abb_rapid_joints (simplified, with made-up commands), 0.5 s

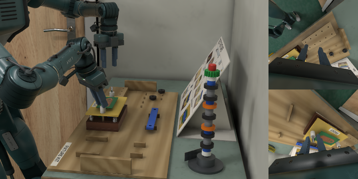R joints 50 25 -76 113 42 -81 36, 395 4 107, 27 26 -93, -70 71 0, 23. L joints 44 66 -52 123 73 -94 2, 364 290 163, 0 0 -100, 74 67 0, 36. Torso joints 449. Base. Camera 668 -1205 557, -13 94 -31, 99 14 1
T_ROB_R: MoveAbsJ [50.3,25.0,-76.1,113.2,42.1,-81.1,36.5], v10, fine, tool0;
T_ROB_R: g_MoveTo 23.1;
T_ROB_L: MoveAbsJ [44.2,66.4,-52.1,122.6,73.1,-94.2,1.5], v10, fine, tool0;
T_ROB_L: g_MoveTo 35.8;
Set_torso [448.9];
Set_base [0.0,0.0,0.0];

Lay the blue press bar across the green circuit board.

T_ROB_R: MoveAbsJ [55.4,33.7,-69.7,122.1,58.0,-93.8,34.7], v200, fine, tool0;
T_ROB_L: MoveAbsJ [53.5,44.8,-58.4,106.0,66.4,-100.2,-13.9], v300, fine, tool0;
Set_base [-0.1,0.2,0.0];
